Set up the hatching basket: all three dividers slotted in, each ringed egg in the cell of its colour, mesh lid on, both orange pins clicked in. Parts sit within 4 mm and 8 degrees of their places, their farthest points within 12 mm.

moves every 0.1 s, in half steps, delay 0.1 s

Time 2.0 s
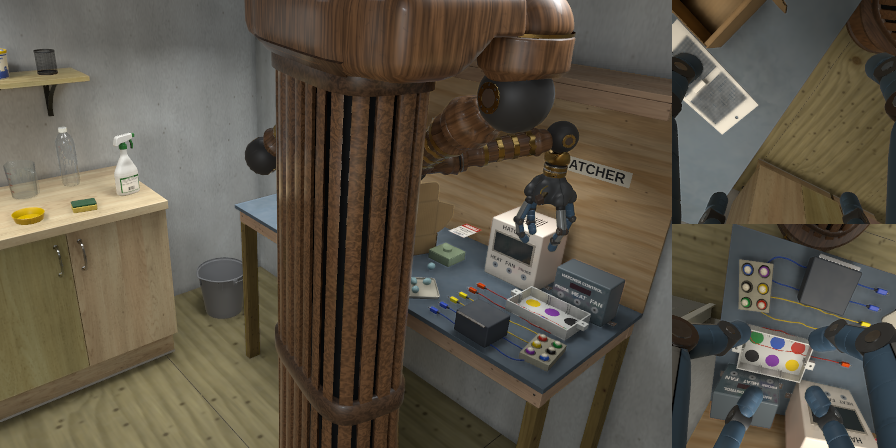C525 R653670609500600500480500598079t500445679i544500679m500544679r456500679e553613585 L513686729500600500547500412195t500610679i610500679m500390679r390500679e458630642

Rt500513500i487500500m500487500r513500500 B500501501
Rt500512500i488500500m500488500r512500500 B502503504
Rt500512500i488500500m500488500r512500500 B505507511
Rt500512500i489500500m500489500r511500500 B507513518
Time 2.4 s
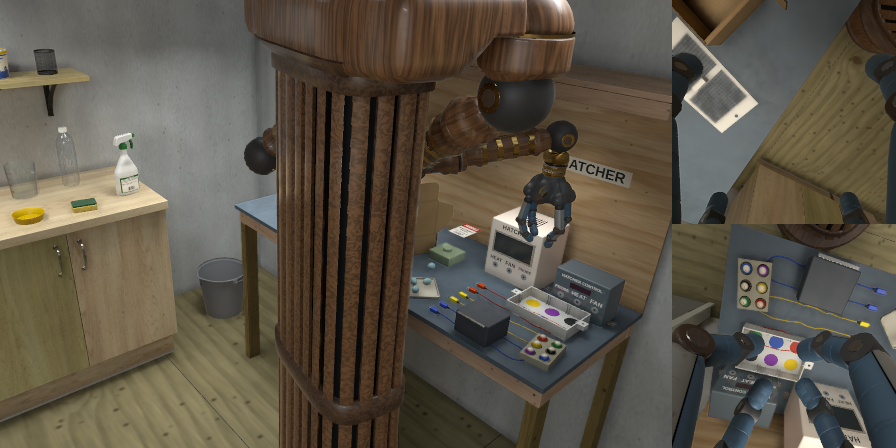C525 R653670610500600500480500598048t500462679i529500679m500529679r471500679e553613586 L511686730500600500548500412195t500610679i610500679m500390679r390500679e457630642

Rt500512500i494500500m500494500r506500500 B510518525
Rt500512500i496500499m500496499r504500499 B513523531
Rt500504498i491500496m500491496r509500496 B515527538
Rt500500499i499500500m500499500r501500500 B516532544
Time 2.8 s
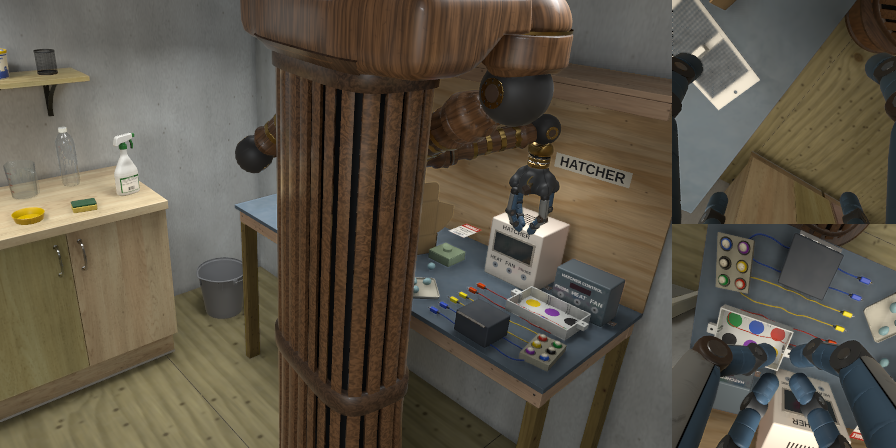C525 R647670630500600500472500596024t500477679i521500679m500521679r479500679e550613595 L496686737500600500555500417195t500610679i610500679m500390679r390500679e450630645

Rt500501500i499500500m500499500r501500500 B518535549
Rt500511496i489500494m500489494r511500494 B520539554
Rt500519491i477500485m500477485r523500485 B522542558
Rt500499502i504500502m500504502r496500502 B523545562
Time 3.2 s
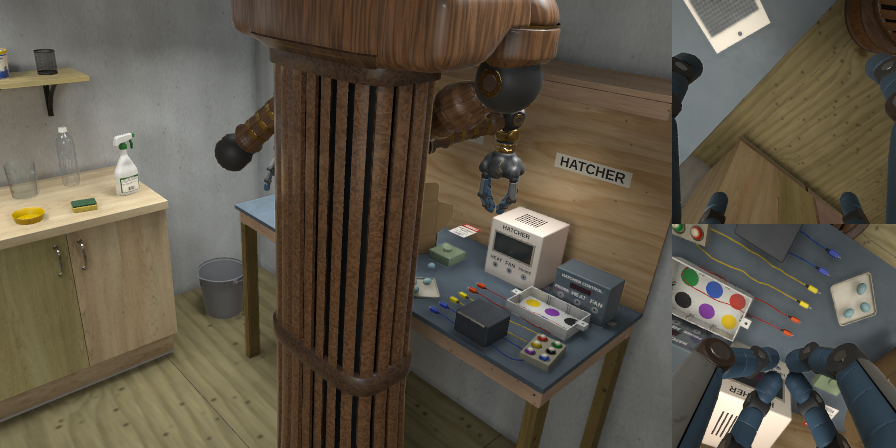C525 R631670663500600500457500590009t500483676i512500675m500512675r488500675e541613613 L465686745500600500567500426195t500610679i610500679m500390679r390500679e435630647

Rt500495503i504501503m500504503r496501503 B524547566
Rt500494504i509501505m500509505r491501505 B525550569
Rt500498501 B526551570
B526552572
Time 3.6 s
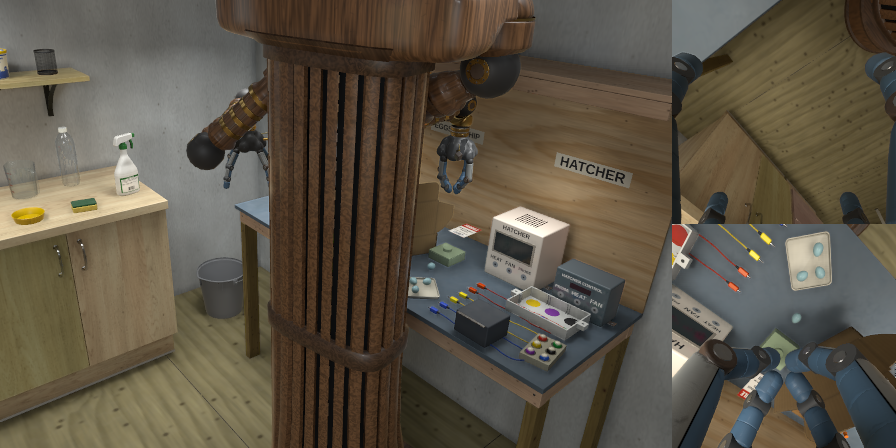C525 R603670703500600500440500580017t500480678i517500678m500517678r483500678e525613635 L424686750500600500581500441195t500610679i610500679m500390679r390500679e415630647

B526553573
B526553573
B526552572
B526551571
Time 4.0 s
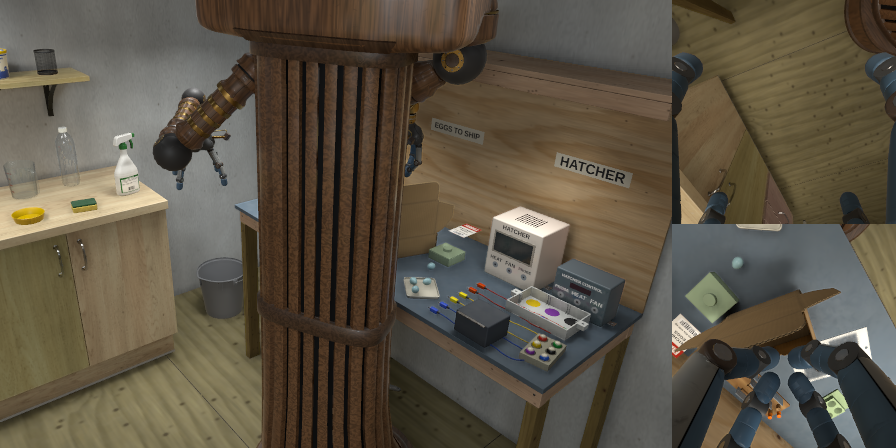C525 R563670738500600500424500565020t500480678i519500679m500520679r481500679e503613655 L379686745500600500592500461195t500610679i610500679m500390679r390500679e393630643

B526550569
B525548566
B523546563
B522543559
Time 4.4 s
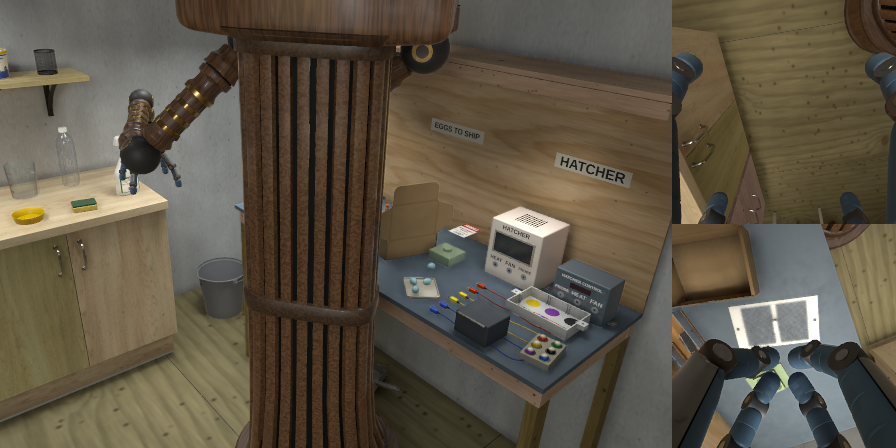C525 R521670763500600500412500547020t500480678i519500679m500520679r481500679e478613669 L339686732500600500598500480195t500610679i610500679m500390679r390500679e373630634

B520540555
B519536550
B517532545
B515527539
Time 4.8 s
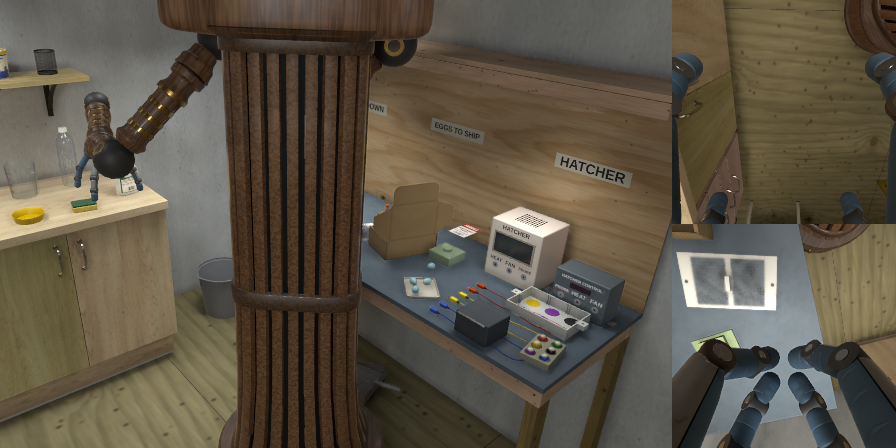C525 R484670776500600500405500533020t500480678i519500679m500520679r481500679e456613677 L309686715501600500600499496195t500610679i610500679m500390679r390500679e358630624

B512523533
B510518526
B508514519
B505509513
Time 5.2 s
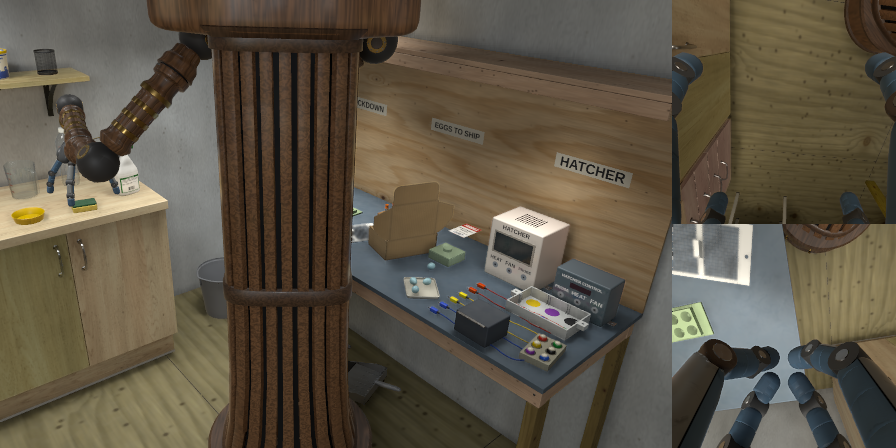C525 R462670780500600500403500524020t500480678i519500679m500520679r481500679e443613679 L294686704500600500600500506195t500610679i610500679m500390679r390500679e351630617

B502504506
hold
hold
R528512505
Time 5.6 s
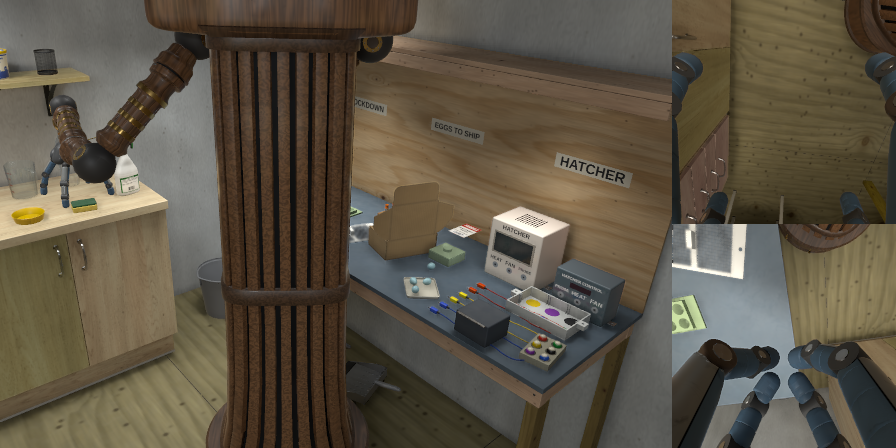C525 R459670781500600500402500522020t500480678i519500679m500520679r481500679e439613680 L292686702500600500600500507195t500610679i610500679m500390679r390500679e349630615

R555528513
R577542520e524528533
R593548523e528532539
R603552525e534536542
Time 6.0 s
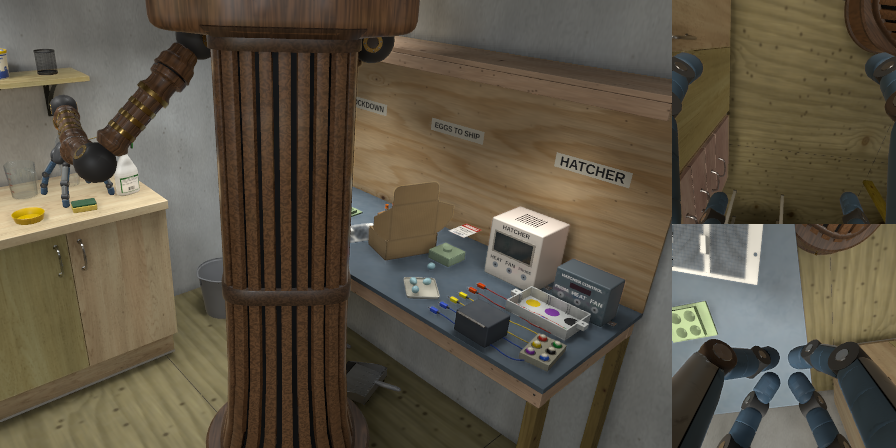C525 R471677784500600500402500522020t500480678i519500679m500520679r481500679e443617684 L291686702500600500600500507195t500610679i610500679m500390679r390500679e349630616

R611554524e540540546
R611554524e542538548
R609554523e546536548
R607554525e548534548
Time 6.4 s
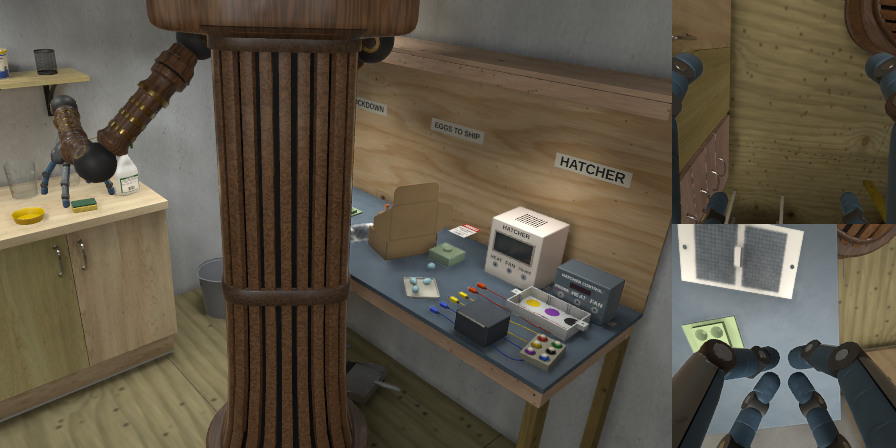C525 R494689791499600499402500522020t500480678i519500679m500520679r481500679e451626695 L292686702500600500600500507195t500610679i610500679m500390679r390500679e349630616

R607554525e553534549
R609556525e555532549
R609554527e559528549
R609554527e561526549
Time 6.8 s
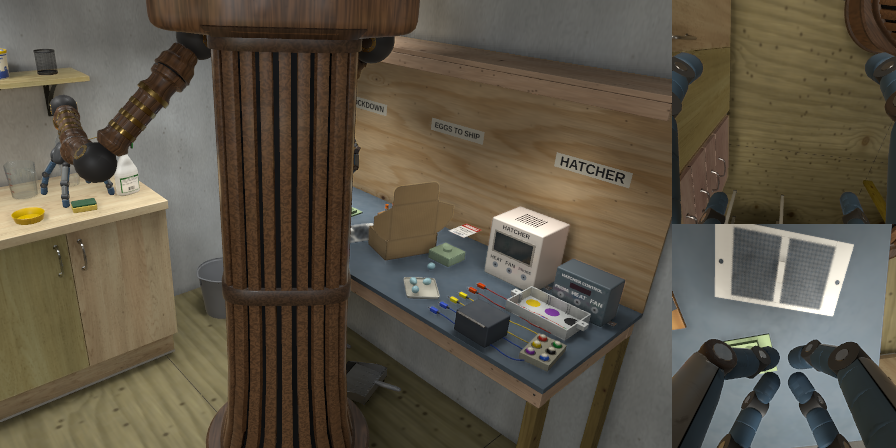C525 R518701797500600499402500522020t500480678i519500679m500520679r481500679e463633707 L291686702500600500600500507195t500610679i610500679m500390679r390500679e349630616

R607554525e563524549
R607554525e565522549
R607554527e569518549
R607554527e573514550
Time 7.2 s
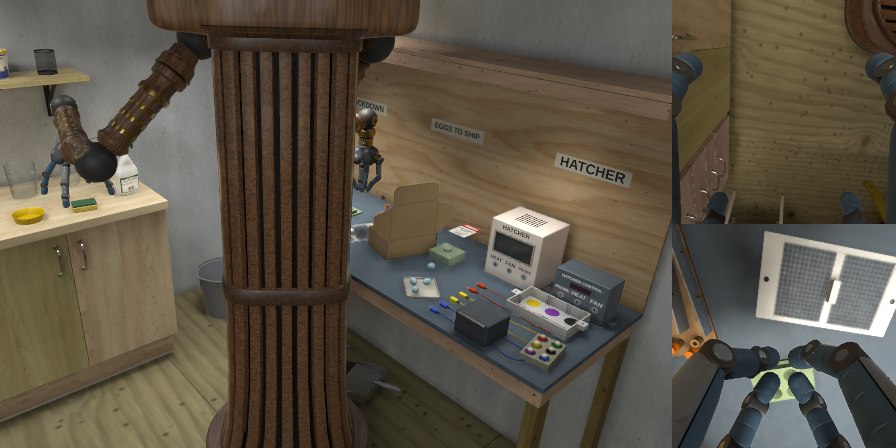C525 R541714803499600499402500522020t500480678i519500679m500520679r481500679e477638719 L292686702500600500600500507195t500610679i610500679m500390679r390500679e349630616

R609554527e575508550
R609554527e577504552
R607554527e579500552
R601554525e580498548
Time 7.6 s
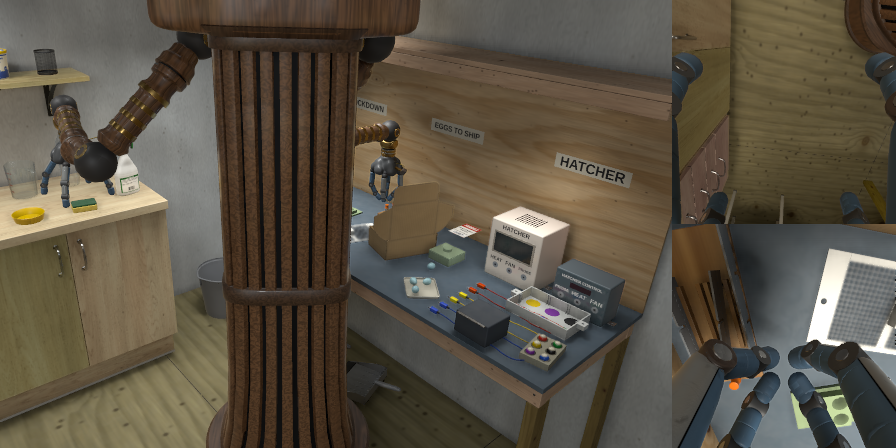C525 R564726809499600499402499522020t500480678i519500679m500520679r481500679e495640732 L292686702500600500600500507195t500610679i610500679m500390679r390500679e349630616

R593550525e578494544
R575546520e568494533
R553540513e551494521
R526522507
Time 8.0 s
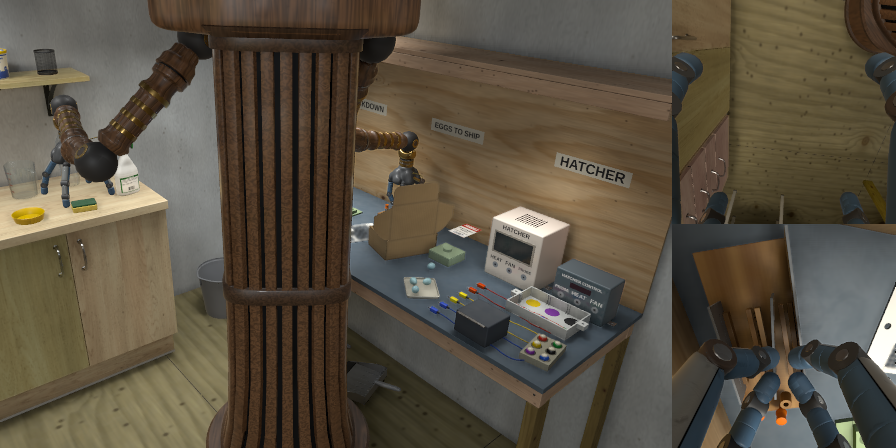C525 R583737814499600499402499522020t500480678i519500679m500520679r481500679e512639742 L292686702500600500600500507195t500610679i610500679m500390679r390500679e349630616

R508506504
R500498502502498498500
hold
R500500500
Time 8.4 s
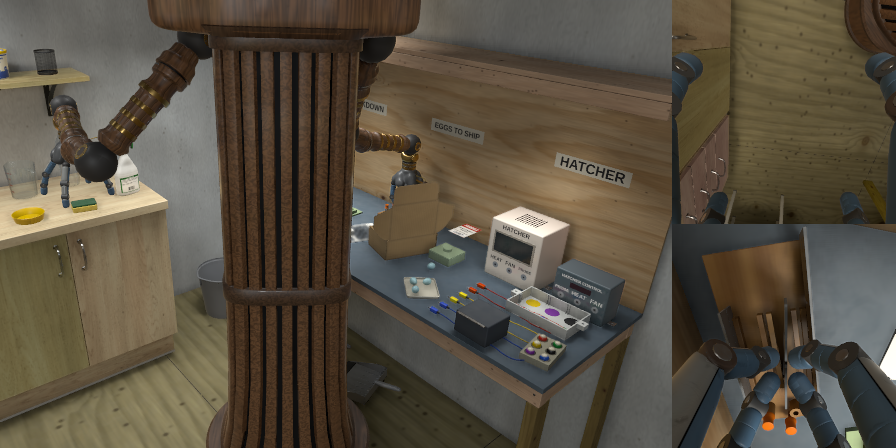C525 R584739814500600500402500521020t500480678i519500679m500520679r481500679e516638743 L291686702500600500600500507195t500610679i610500679m500390679r390500679e349630616

R500508500
R500516502
R500518502
R502518500
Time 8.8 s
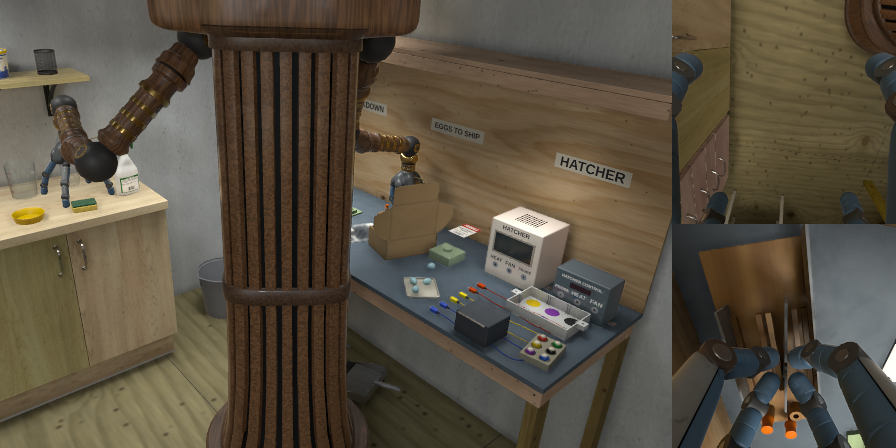C525 R584742815500600500402500521020t500480678i519500679m500520679r481500679e517639743 L292686702500600500600500507195t500610679i610500679m500390679r390500679e349630616

R502518498
R502516498
hold
R502502498
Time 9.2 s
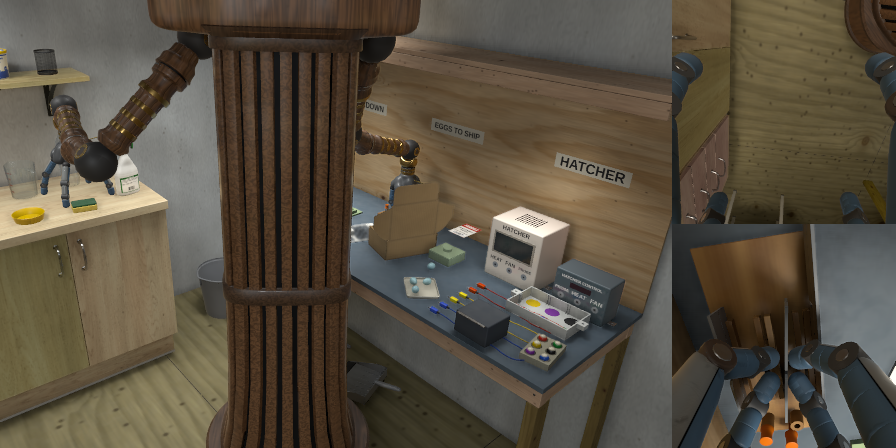C525 R584745815500600500402500521020t500480678i519500679m500520679r481500679e519639743 L292686702500600500600500507195t500610679i610500679m500390679r390500679e349630616

hold
hold
hold
hold
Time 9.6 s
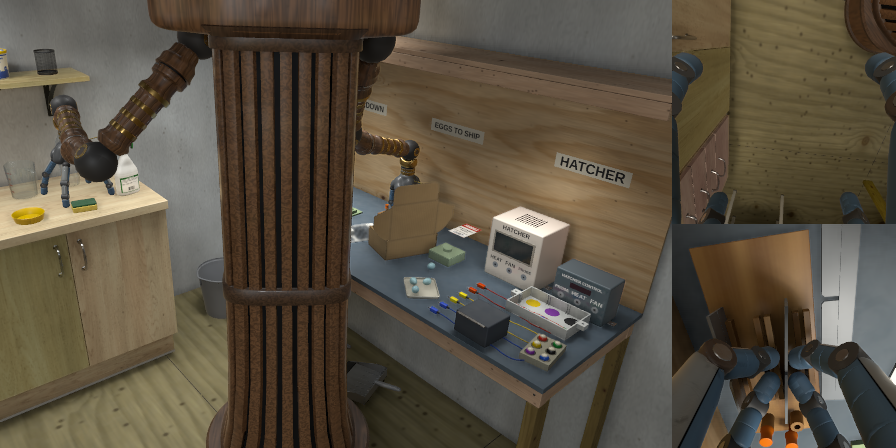C525 R584745815500600500402500521020t500480678i519500679m500520679r481500679e519639743 L291686702500600500600500507195t500610679i610500679m500390679r390500679e349630616

R502502500
hold
R502500500
hold
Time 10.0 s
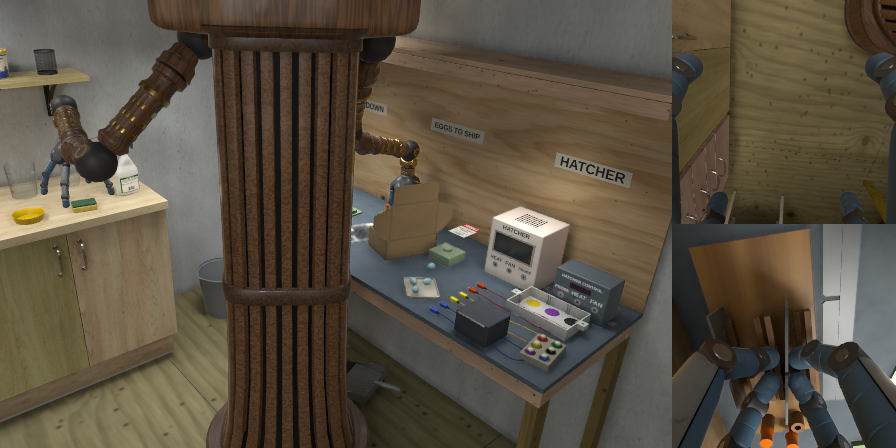C525 R584746815500600500402500521020t500480678i519500679m500520679r481500679e519639743 L292686702500600500600500507195t500610679i610500679m500390679r390500679e349630616

hold
Rt500502500i498500500m500497500r503500500
Rt500504500i495500500m500495500r505500500
Rt500504500m500495500r505500500
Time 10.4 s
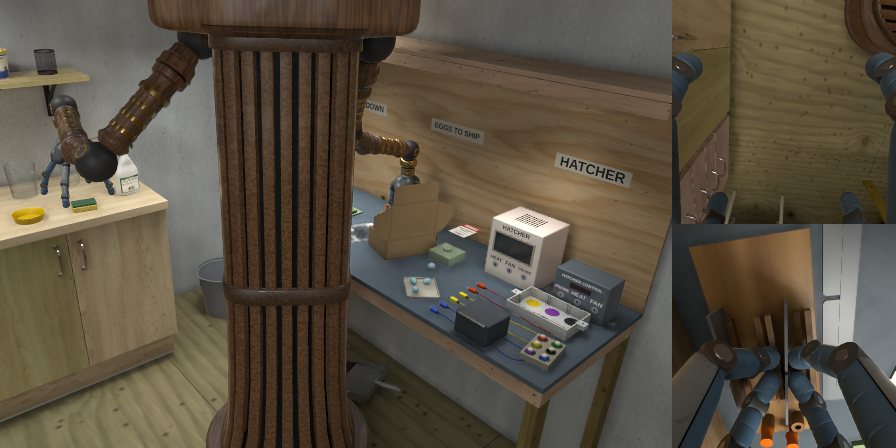C525 R584746815500600500402500521018t500481678i519500679m500519679r482500679e519639743 L291686702500600500600500507195t500610679i610500679m500390679r390500679e349630616

Rt500504501i495500500m500494500r505500500
Rt500504501i495500500m500494500r505500500
Rt500505500i495500500m500499499r503500500
Rt500504497i494500496m500493495r506500496
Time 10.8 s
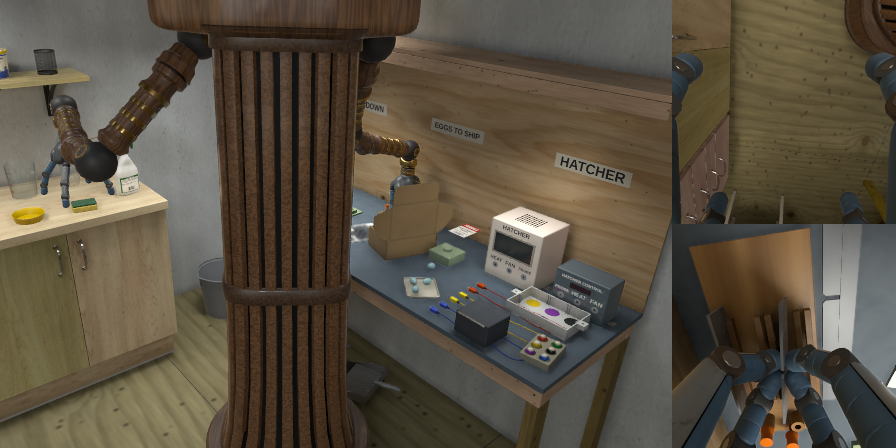C525 R584746816500600500402500521009t500485680i514500680m500514680r486500680e519639743 L291686702500600500600500507195t500610679i610500679m500390679r390500679e349630616

Rt500510493i484500490m499483489r516500490
Rt500516489i476499483m499474483r524500483
Rt500517489i475499483m499474483r525501483
R502494498t500516490r524501484
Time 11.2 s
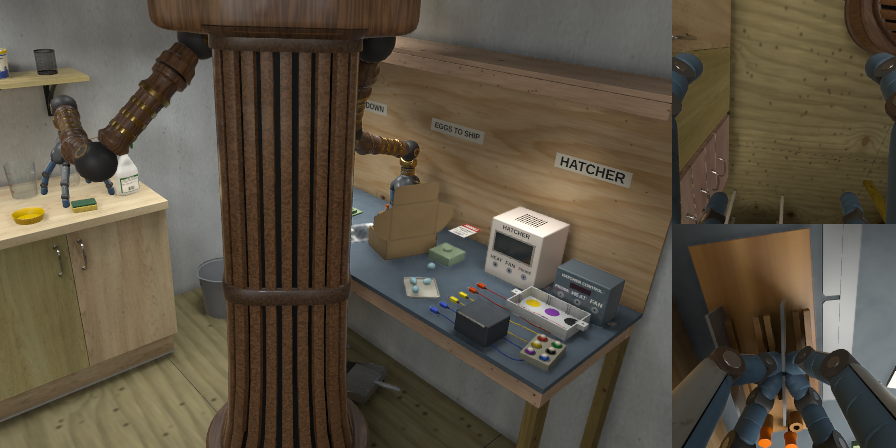C525 R584746815500600500402500521004t500488678i512500678m501512678r489499678e519639743 L292686702500600500600500507195t500610679i610500679m500390679r390500679e349630616

R502476498m499476484
R502456498r523502484e478494503
R506436492e472492503
R513422481e474494499
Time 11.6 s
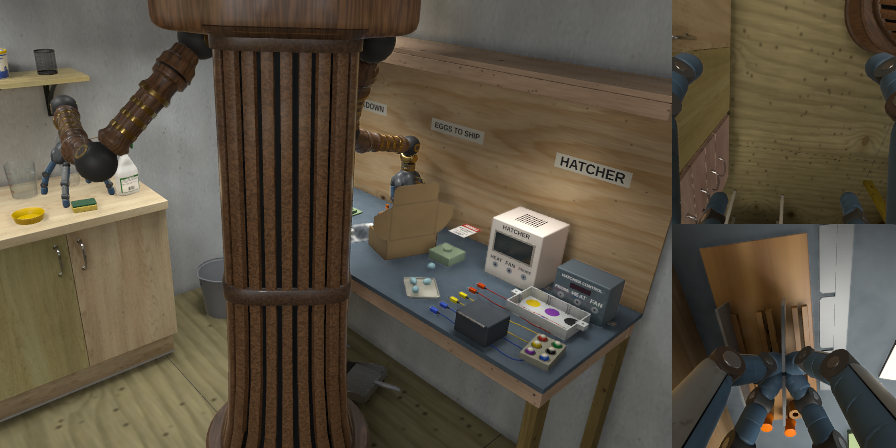C525 R584739815500600500402500521004t500488678i511500678m501511678r489499678e516639743 L292686702500600500600500507195t500610679i610500679m500390679r390500679e349630616

R532416462e480498495
R551414439e490504493
R562418425e500508490
R568424421e510508492
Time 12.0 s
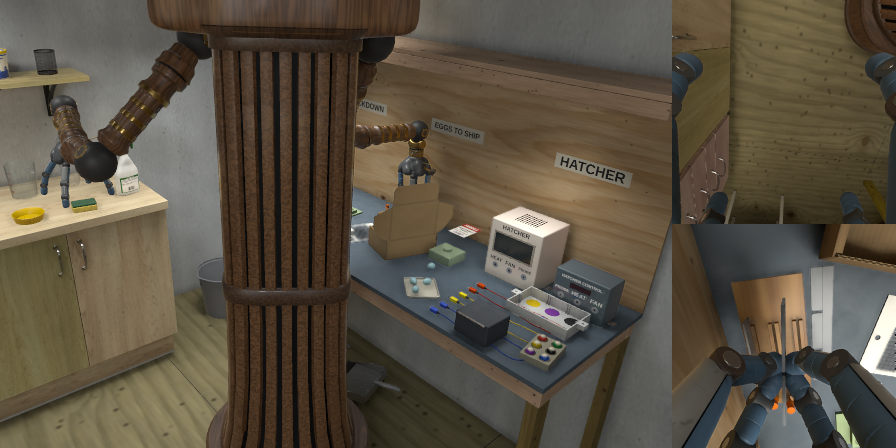C525 R592721806500600501402500521004t500488678i511500678m501511678r489499678e511639741 L291686702500600500600500507195t500610679i610500679m500390679r390500679e349630616

R570430416e518508495
R570432412e524508497
R570436410e530508497
R567438407e534508496
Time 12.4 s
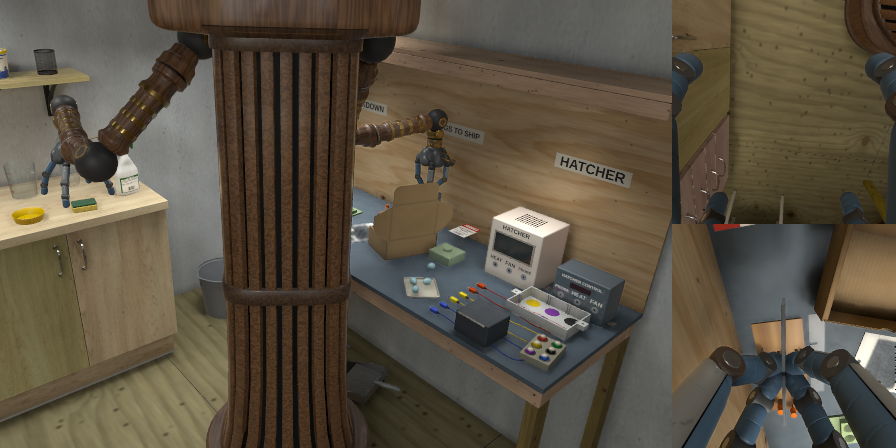C525 R606705788500600501402500521004t500488678i511500678m501511678r489499678e514641739 L292686702500600500600500507195t500610679i610500679m500390679r390500679e349630616

R565444401i476498483m499477485r523503485e536510494
R561450397498502500500e536512492
R555458389500520500500e530508495
R546468384502540500500e522502501
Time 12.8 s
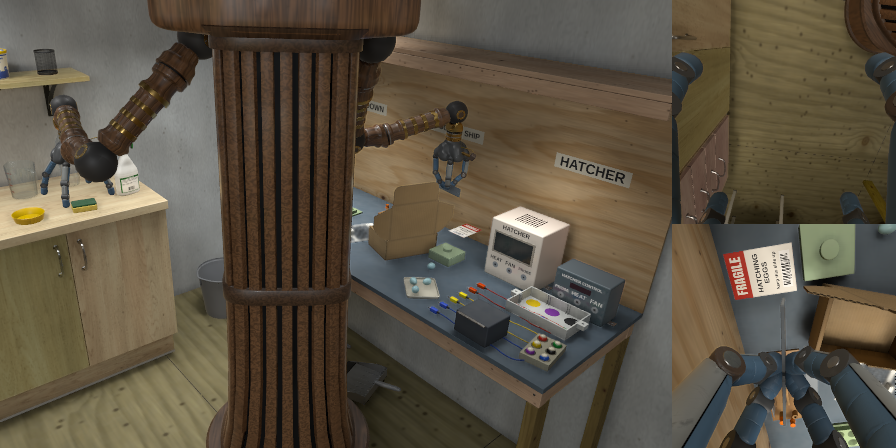C525 R619693767500600501403500523004t500488678i511500678m501511678r489499678e521643738 L292686702500600500600500507195t500610679i610500679m500390679r390500679e349630616

R536478378502552500500e516498503
R528486374502558500500e514498505
R524490373502560500500e516496507
R520492373502560502500e522494509
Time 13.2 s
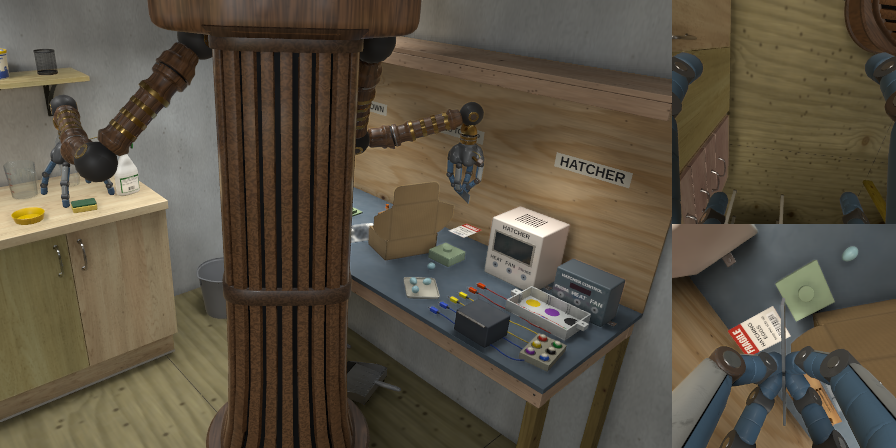C525 R627689741501600503420499559004t500488678i511500678m501511678r489499678e525644738 L292686702500600500600500507195t500610679i610500679m500390679r390500679e349630616

R520494373500560502500e531494510
R520496373500560500500e539494510
R520496373502560500500e547494510
R522500373502560500500e558494507
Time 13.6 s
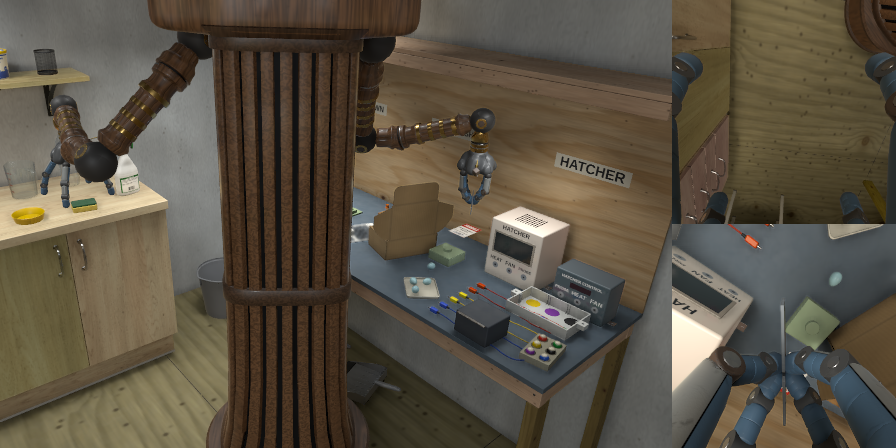C525 R630687714503600505454497589004t500488678i511500678m501511678r489499678e532642740 L292686702500600500600500507195t500610679i610500679m500390679r390500679e349630616

R530512376502558500500m498477485r523504485e572494500
R540522380502556500500e582496492
R548534387500548500500e585502478
R559546395500536500500e582508464
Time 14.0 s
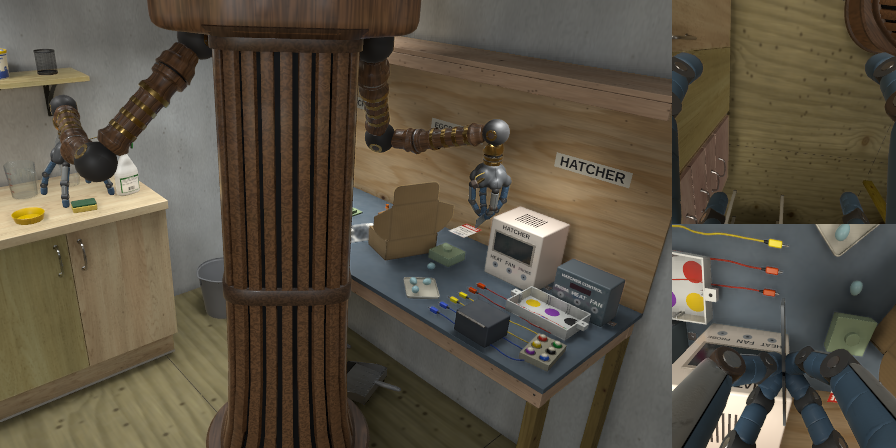C525 R637690687505600506495494600004t500488678i511500678m500512678r489499678e548641740 L291686702500600500600500507195t500610679i610500679m500390679r390500679e349630616

R565554403500520498500e580512450
R570558408498506498500e573516440
R572564418e567514437
R574566426e565508439
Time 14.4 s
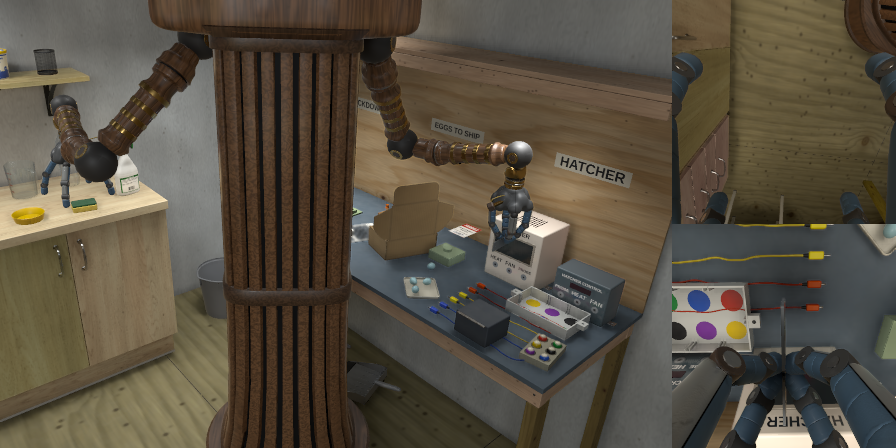C525 R651702667505600505508494599004t500488678i511500678m500512678r489499678e567643730 L292686702500600500600500507195t500610679i610500679m500390679r390500679e349630616

R573566430e565502441
R571564432e565496441
R571564434e567490443
R573564436e575478446
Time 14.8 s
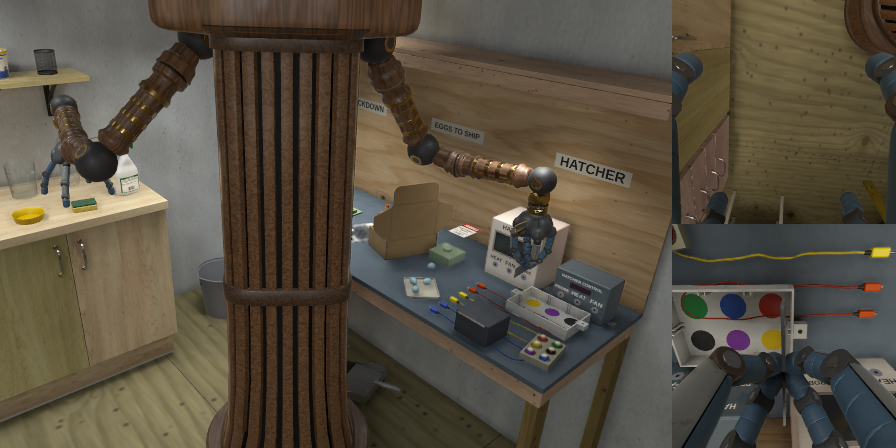C525 R667716651504600505508494600004t500488678i511500678m500512678r489499678e583643716 L292686702500600500600500507195t500610679i610500679m500390679r390500679e348630616

R571564438i476497483r523505485e575474440
R571562438e569476430
R563556443e558478427
R552546453e547480436
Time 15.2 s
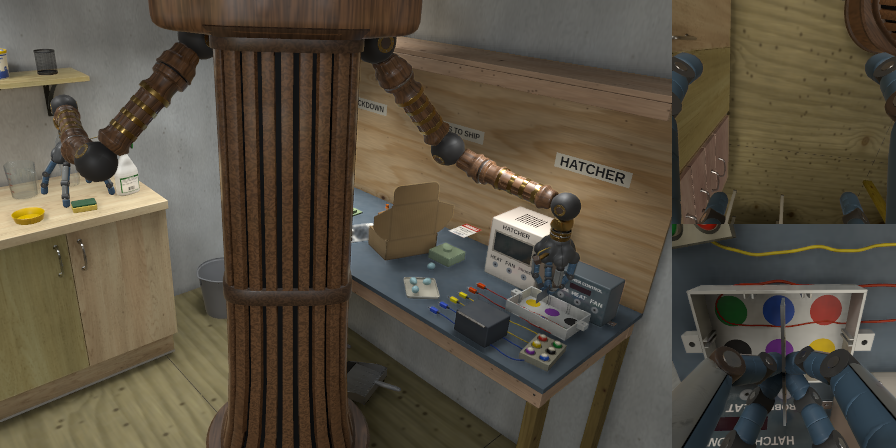C525 R682730637504600506508494599004t500488678i511500678m500512678r489500678e600638701 L292686702500600500600500507195t500610679i610500679m500390679r390500679e348630616

R537532470
R519514489
hold
R500498504
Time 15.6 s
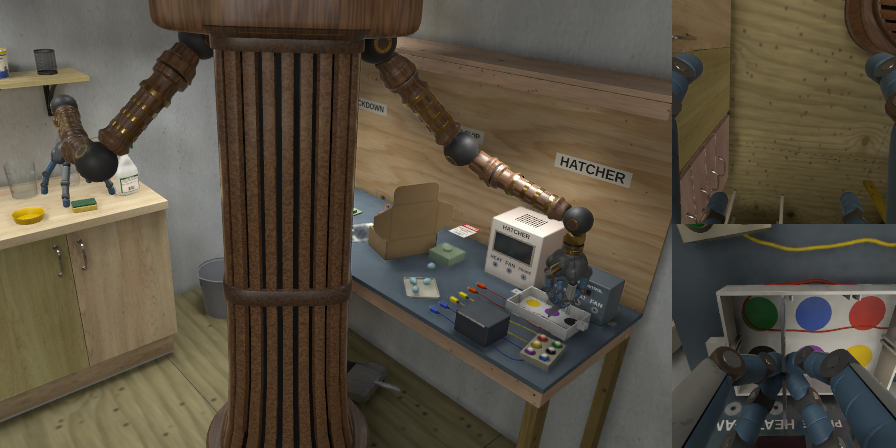C525 R688736631505600505508494600004t500488678i511500678m500512678r489500678e608634690 L292685701500600500600500507195t500610679i610500679m500390679r390500679e349630616

R498498502
R500500502
R500506504i475497483m497477486r523506485
R502508506500502502500
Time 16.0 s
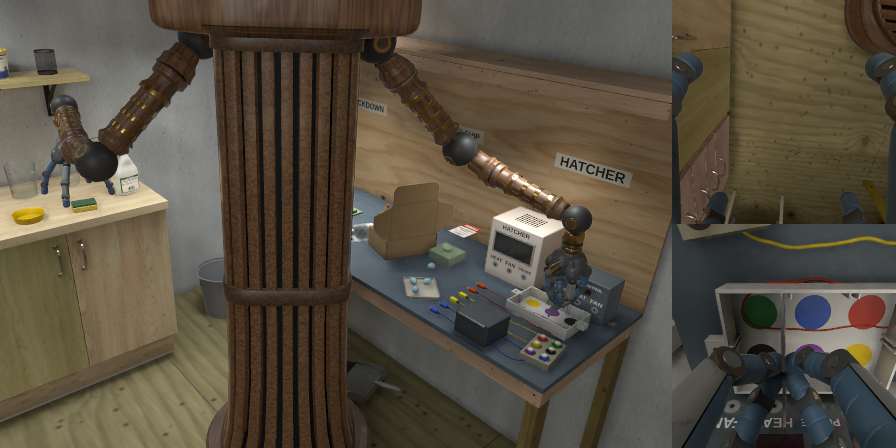C525 R688736632506600505508495600004t500488678i511500678m500512678r489500678e607635691 L292686702500600500600500507195t500610679i610500679m500390679r390500679e349630616

R500508506
R500508504
R498510500
R498506498
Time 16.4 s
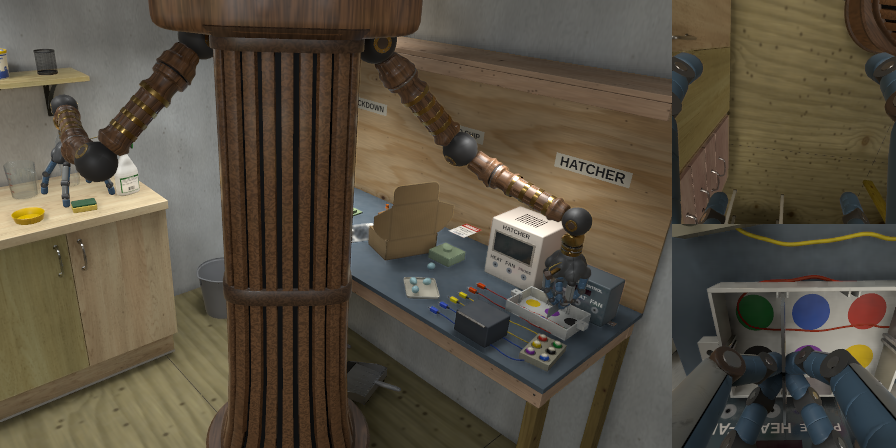C525 R688738633505600505509495600004t500488678i511500678m500512678r489500678e607635691 L292686702500600500600500507195t500610679i610500679m500390679r390500679e348630616

R498504496
R496502496
R496504498498500502500
R498506500496500504500
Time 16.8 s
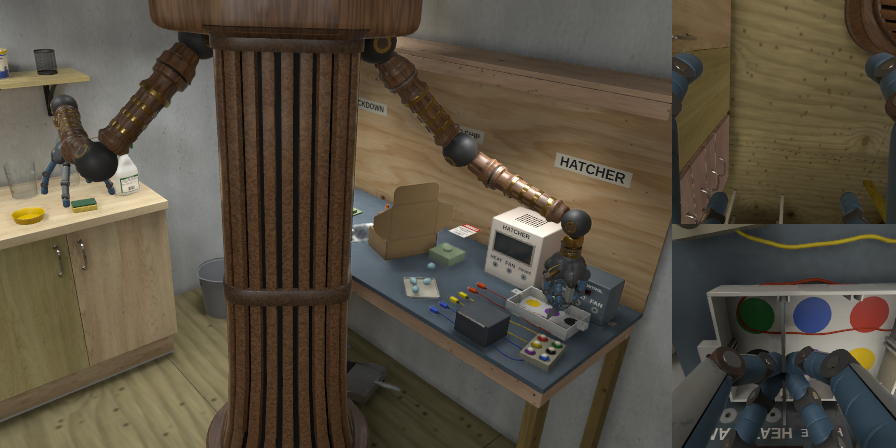C525 R688739632505600505509495600004t500488678i511500678m500512678r489500678e607635690 L292686702500600500600500507195t500610679i610500679m500390679r390500679e349630616

R500506502496500504500
R502508502496500506500
R502512502496500506500
R502512502496500504500
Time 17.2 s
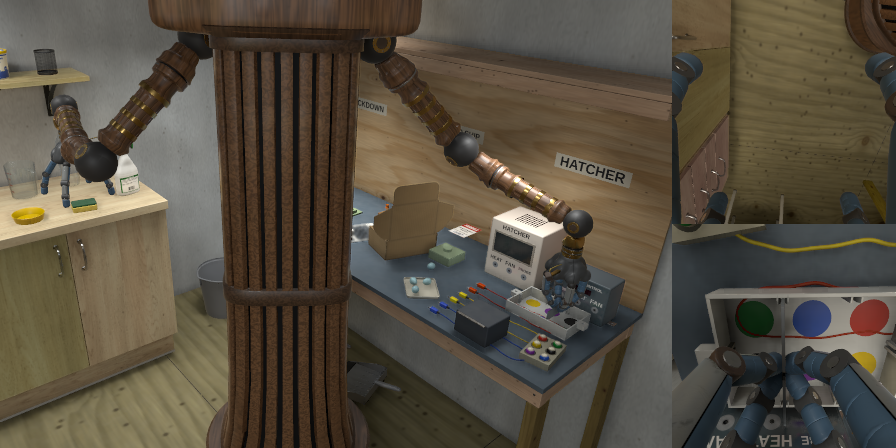C525 R688740632501600502509498600004t500488678i511500678m500511678r489500678e608634689 L292686702500600500600500507195t500610679i610500679m500390679r390500679e349630616

R502512502
R502512502
R500512502
R500512502
